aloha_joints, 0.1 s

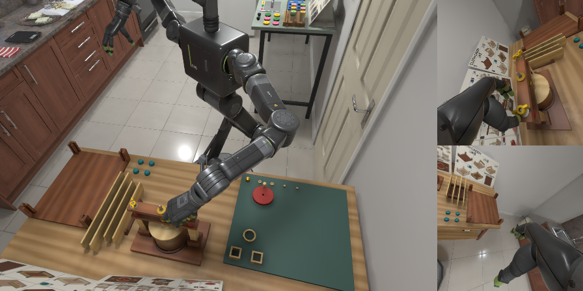R joints 40 114 -3 138 107 -73 44, 272 -317 437, 0 0 -100, 100 0 0, 96, tips 15 -12 123, 21 106 124, 4 106 125, -13 107 122, -28 104 102. L joints 78 68 -72 70 104 -63 -36, 532 462 252, 0 0 -100, -84 54 0, 44, tips 16 -17 124, 24 -76 125, 6 -76 125, -10 -40 66, -22 -39 59. Torso joints 370. Base. Camera 696 861 1042, -42 -52 -74, -74 67 -4
[1.357, 1.182, -1.260, 1.224, 1.819, -1.103, -0.621, 0.46, 0.016, -0.017, 0.124, 0.024, -0.076, 0.125, 0.006, -0.076, 0.125, -0.010, -0.040, 0.066, -0.022, -0.039, 0.059, 0.702, 1.992, -0.046, 2.412, 1.871, -1.269, 0.774, 1.00, 0.015, -0.012, 0.123, 0.021, 0.106, 0.124, 0.004, 0.106, 0.125, -0.013, 0.107, 0.122, -0.028, 0.104, 0.102, 0.370, 0.000, 0.000, 0.000]

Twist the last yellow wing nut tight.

[1.363, 1.173, -1.266, 1.219, 1.788, -1.088, -0.570, 0.46, 0.016, -0.017, 0.124, 0.024, -0.076, 0.125, 0.006, -0.076, 0.125, -0.010, -0.040, 0.065, -0.021, -0.039, 0.059, 0.702, 1.992, -0.046, 2.412, 1.871, -1.269, 0.774, 1.00, 0.015, -0.012, 0.123, 0.021, 0.106, 0.124, 0.004, 0.106, 0.125, -0.013, 0.107, 0.122, -0.028, 0.104, 0.102, 0.370, 0.000, 0.000, 0.000]
